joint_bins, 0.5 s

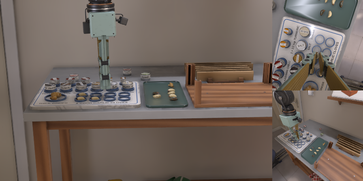R joints 59 47 106 -1 26 24, 422 -657 65, 0 -2 -100, -99 -14 0, 12. Torso joints 165. Camera -1025 -741 472, 96 -1 -29, -2 -100 -1

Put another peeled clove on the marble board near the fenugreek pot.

122 130 137 126 117 133 15 128
